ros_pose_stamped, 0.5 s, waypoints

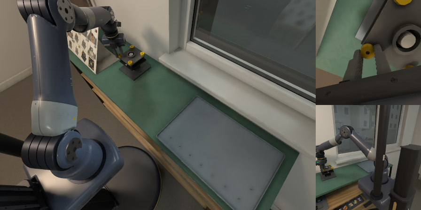R 514 371 121, 0 -1 -100, 72 -69 0, 23. Base. Camera 208 -304 691, 32 40 -86, 70 -71 -7
pose: {position: {x: 0.5140, y: 0.3705, z: 0.1212}, orientation: {x: 0.919, y: 0.393, z: -0.002, w: 0.002}}
gripper: {position: 0.0233}
base: {forward: 0.0000, left: 0.0000, turn_left: 0.000}

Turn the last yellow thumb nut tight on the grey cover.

pose: {position: {x: 0.5128, y: 0.3728, z: 0.1212}, orientation: {x: 0.999, y: 0.042, z: 0.000, w: 0.003}}
gripper: {position: 0.0155}
base: {forward: 0.0001, left: -0.0001, turn_left: 0.000}
